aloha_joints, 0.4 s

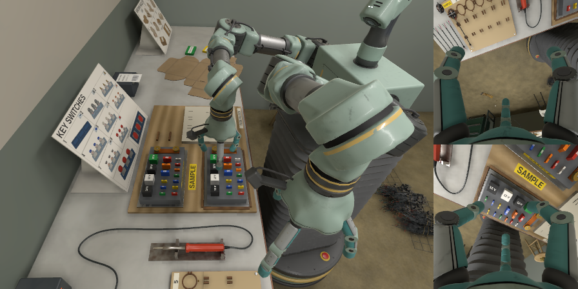R joints 106 1 -96 82 -107 105 -33, 477 77 183, 0 0 -100, -19 -98 0, 83, tips 0 -50 147, 43 25 147, -43 25 146. L joints 114 -10 75 86 -59 -141 61, 430 439 353, 0 0 -100, 0 -100 0, 142, tips 0 82 147, 71 -41 147, -71 -41 147. Torso joints 306. Base. Camera 617 605 754, -17 -69 -70, -98 21 4
[1.994, -0.167, 1.302, 1.500, -1.028, -2.466, 1.065, 1.00, 0.000, 0.082, 0.147, 0.071, -0.041, 0.147, -0.071, -0.041, 0.147, 1.851, 0.017, -1.674, 1.432, -1.865, 1.830, -0.567, 0.58, 0.000, -0.050, 0.147, 0.043, 0.025, 0.147, -0.043, 0.025, 0.146, 0.306, 0.000, 0.000, 0.000]

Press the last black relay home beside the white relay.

[1.994, -0.166, 1.303, 1.499, -1.028, -2.466, 1.065, 1.00, 0.000, 0.082, 0.147, 0.071, -0.041, 0.147, -0.071, -0.041, 0.147, 1.922, 0.087, -1.654, 1.500, -1.824, 1.879, -0.591, 0.59, 0.000, -0.049, 0.147, 0.043, 0.025, 0.147, -0.043, 0.025, 0.146, 0.306, 0.000, 0.000, 0.000]
